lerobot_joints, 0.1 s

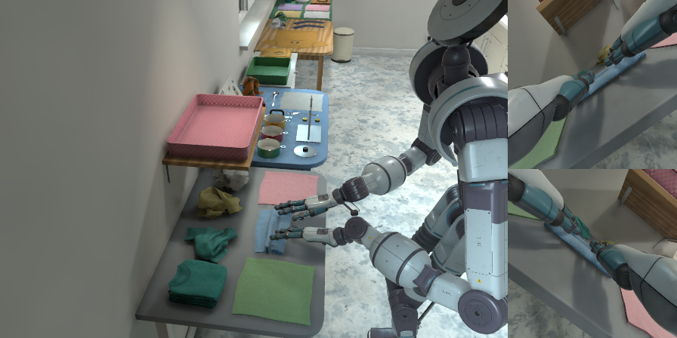R joints 2 28 -39 119 -33 -51 54, 467 -71 726, 36 -1 -93, 92 12 36, 35, tips 73 128 92, 38 177 119, 6 189 126. L joints 1 31 -38 120 -32 -50 57, 465 104 726, 37 1 -93, -93 10 -36, 35, tips 72 -128 92, 38 -177 119, 6 -190 126. Torso joints 535. Base. Camera 456 1285 1892, 13 -82 -56, -99 -15 -1
{"right_j1.pos": 1.9, "right_j2.pos": 27.5, "right_j3.pos": -38.7, "right_j4.pos": 118.9, "right_j5.pos": -33.1, "right_j6.pos": -50.7, "right_j7.pos": 53.8, "right_grip.pos": 29, "right_thumb_x.pos": 72.5, "right_thumb_y.pos": 127.8, "right_thumb_z.pos": 91.9, "right_index_x.pos": 37.6, "right_index_y.pos": 177.3, "right_index_z.pos": 119.3, "right_middle_x.pos": 6.3, "right_middle_y.pos": 189.3, "right_middle_z.pos": 125.6, "left_j1.pos": 1.1, "left_j2.pos": 31.4, "left_j3.pos": -37.7, "left_j4.pos": 119.9, "left_j5.pos": -32.5, "left_j6.pos": -50.3, "left_j7.pos": 57.0, "left_grip.pos": 30, "left_thumb_x.pos": 72.2, "left_thumb_y.pos": -127.8, "left_thumb_z.pos": 91.6, "left_index_x.pos": 38.0, "left_index_y.pos": -177.1, "left_index_z.pos": 119.5, "left_middle_x.pos": 6.0, "left_middle_y.pos": -189.6, "left_middle_z.pos": 125.6, "t1.pos": 534.6, "forward.pos": 0.0, "left.pos": 0.0, "turn_left.pos": 0.0}

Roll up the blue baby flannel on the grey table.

{"right_j1.pos": 7.0, "right_j2.pos": 28.6, "right_j3.pos": -39.3, "right_j4.pos": 121.4, "right_j5.pos": -22.5, "right_j6.pos": -57.3, "right_j7.pos": 47.8, "right_grip.pos": 29, "right_thumb_x.pos": 72.2, "right_thumb_y.pos": 127.9, "right_thumb_z.pos": 91.9, "right_index_x.pos": 37.7, "right_index_y.pos": 176.9, "right_index_z.pos": 119.5, "right_middle_x.pos": 6.2, "right_middle_y.pos": 189.7, "right_middle_z.pos": 126.2, "left_j1.pos": 7.1, "left_j2.pos": 33.4, "left_j3.pos": -39.1, "left_j4.pos": 122.4, "left_j5.pos": -20.9, "left_j6.pos": -57.1, "left_j7.pos": 51.4, "left_grip.pos": 30, "left_thumb_x.pos": 72.2, "left_thumb_y.pos": -127.7, "left_thumb_z.pos": 91.7, "left_index_x.pos": 37.9, "left_index_y.pos": -176.4, "left_index_z.pos": 120.0, "left_middle_x.pos": 6.0, "left_middle_y.pos": -189.2, "left_middle_z.pos": 125.3, "t1.pos": 535.7, "forward.pos": 0.0, "left.pos": 0.0, "turn_left.pos": 0.0}
